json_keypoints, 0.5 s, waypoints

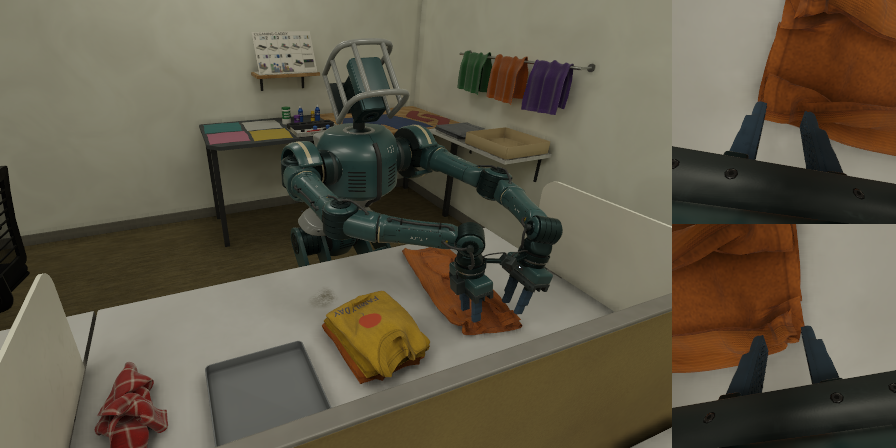R 590 -10 60, 5 16 -99, 98 -20 2, 36. L 618 107 58, -4 -17 -98, -98 21 0, 36. Base. Camera 1126 -671 706, -78 42 -46, 47 88 0
{"right": {"points": [583.8, -29.2, 178.3, 562.3, -4.8, 59.5, 616.9, -15.7, 60.4]}, "left": {"points": [622.1, 127.3, 176.1, 590.5, 112.6, 58.0, 645.3, 101.0, 58.0]}, "base": [0.0, 0.0, 0.000]}

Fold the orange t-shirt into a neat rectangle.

{"right": {"points": [574.4, -18.1, 177.5, 552.5, 5.9, 58.6, 607.3, -3.9, 59.6]}, "left": {"points": [609.4, 138.9, 175.3, 578.2, 123.6, 57.1, 633.2, 113.1, 57.2]}, "base": [7.9, 2.1, -0.018]}
